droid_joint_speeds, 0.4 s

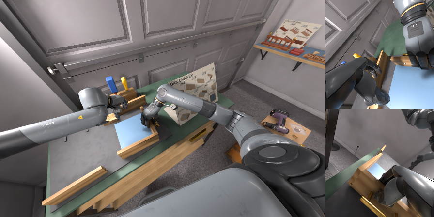R joints 34 46 -39 105 93 -75 -58, 487 -77 86, -2 9 -100, -26 96 9, 11, tips 19 34 123, 25 62 126, 6 61 125, -14 60 121. L joints 66 61 -77 120 44 -56 54, 566 63 169, 5 7 -100, -86 51 -1, 60, tips 17 -9 123, 27 -85 124, 6 -85 125, -16 -85 121. Torso joints 721. Base. Camera 125 -26 633, 62 -22 -75, -33 -94 0

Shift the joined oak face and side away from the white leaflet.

[0.06, -0.02, -0.12, 0.03, -0.18, -0.02, 0.13, 1.00, 0.000, 0.000, 0.000, 0.000, 0.000, 0.000, 0.000, 0.000, 0.000, 0.000, 0.000, 0.000, 0.00, 0.00, 0.00, 0.00, 0.00, 0.00, 0.00, 0.38, 0.000, 0.000, 0.000, 0.000, 0.000, 0.000, 0.000, 0.000, 0.000, 0.000, 0.000, 0.000, 0.000, 0.000, 0.000, 0.000]
